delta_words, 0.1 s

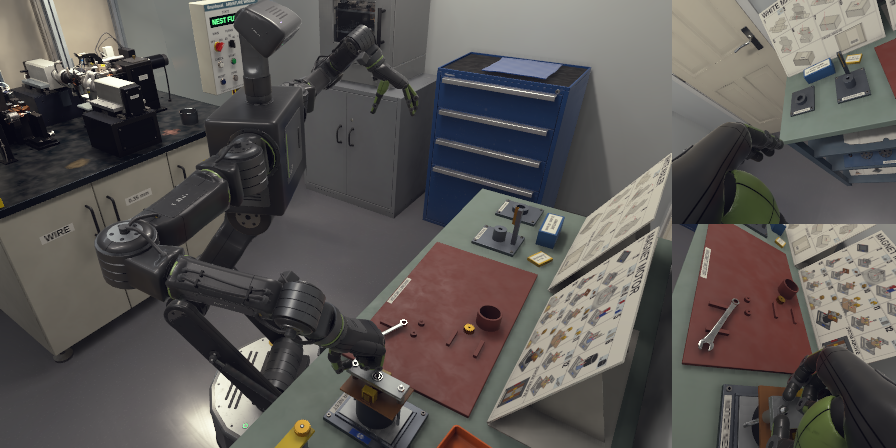R 29 665 577, 0 100 0, 90 0 43, 6, tips 18 32 106, 18 62 108, 6 44 74, -10 40 66, -22 39 59. L 165 468 1375, 0 100 0, -99 0 15, 96, tips 15 12 123, 21 -106 124, 4 -106 125, -13 -107 122, -28 -104 102. Base. Camera 775, -1 53 85, 100 1 0

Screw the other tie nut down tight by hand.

R near 1 tipaway 0 close 4t500503500i500497500m500500499r500500500l500500499 L right 0t500500500 B500500500
